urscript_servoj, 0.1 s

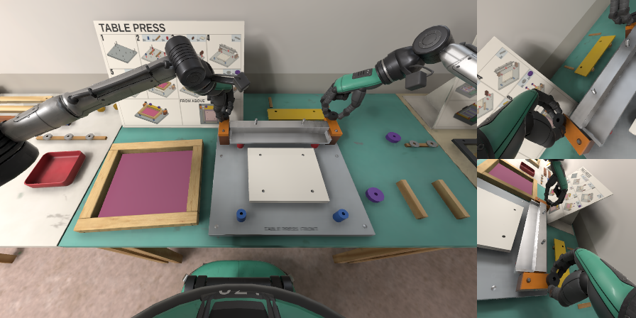R joints 74 61 -62 84 105 -70 -48, 556 -287 91, -2 -1 -100, 45 89 -1, 20, tips 14 29 124, 24 65 125, 6 64 125, -10 40 58, -21 39 53. L joints 80 37 -74 104 51 -72 45, 554 45 90, -1 1 -100, -93 36 1, 20, tips 15 -30 124, 24 -66 125, 6 -64 125, -10 -41 58, -21 -40 53. Torso joints 223. Base. Head 0 46. Camera 143 0 442, 57 0 -82, 0 -100 0
servoj([1.2972, 1.0732, -1.0818, 1.4629, 1.8261, -1.2203, -0.8350]) # right
rq_move(201) # right
set_thumb([0.014, 0.029, 0.124]) # right
set_index([0.024, 0.065, 0.125]) # right
set_middle([0.006, 0.064, 0.125]) # right
set_ring([-0.010, 0.040, 0.058]) # right
set_little([-0.021, 0.039, 0.053]) # right
servoj([1.3974, 0.6454, -1.2870, 1.8110, 0.8971, -1.2498, 0.7826]) # left
rq_move(201) # left
set_thumb([0.015, -0.030, 0.124]) # left
set_index([0.024, -0.066, 0.125]) # left
set_middle([0.006, -0.064, 0.125]) # left
set_ring([-0.010, -0.041, 0.058]) # left
set_little([-0.021, -0.040, 0.053]) # left
set_torso([0.223])
set_base([0.000, 0.000, 0.0000])
set_head([0.0011, 0.8077])

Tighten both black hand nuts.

servoj([1.2687, 1.1980, -1.1105, 1.7013, 1.5706, -1.0009, -0.2445]) # right
rq_move(241) # right
set_thumb([0.018, 0.054, 0.115]) # right
set_index([0.022, 0.054, 0.121]) # right
set_middle([0.005, 0.054, 0.121]) # right
set_ring([-0.010, 0.041, 0.057]) # right
set_little([-0.021, 0.040, 0.052]) # right
servoj([1.3879, 0.6777, -1.2495, 1.7106, 1.2188, -1.0849, 0.1848]) # left
rq_move(240) # left
set_thumb([0.017, -0.050, 0.116]) # left
set_index([0.022, -0.054, 0.122]) # left
set_middle([0.006, -0.054, 0.121]) # left
set_ring([-0.010, -0.042, 0.056]) # left
set_little([-0.021, -0.041, 0.052]) # left
set_base([0.000, 0.000, -0.0001])
